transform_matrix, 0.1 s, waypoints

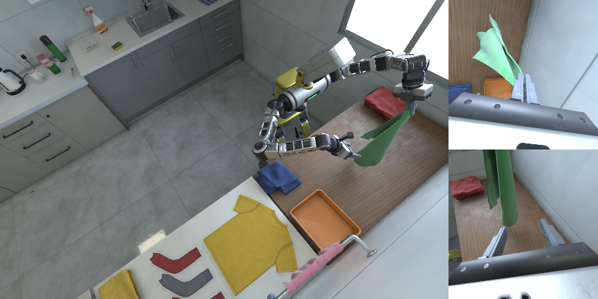R 490 -112 359, 39 71 -58, 92 -33 22, 68. L 529 94 528, 48 -2 -88, 88 1 48, 3. Base. Camera 662 -808 1345, -49 17 -86, 54 83 -14
right matrix: 0.031 0.919 0.393 0.490 0.621 -0.326 0.712 -0.112 0.783 0.222 -0.581 0.359; gripper: 0.068
left matrix: -0.003 0.877 0.480 0.529 1.000 0.012 -0.015 0.094 -0.019 0.480 -0.877 0.528; gripper: 0.003
base: 0.000 0.000 0.000

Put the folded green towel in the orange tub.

right matrix: 0.223 0.863 0.453 0.474 0.502 -0.500 0.706 -0.137 0.836 0.070 -0.545 0.362
left matrix: -0.010 0.883 0.470 0.528 1.000 0.012 -0.002 0.093 -0.007 0.470 -0.883 0.536; gripper: 0.000
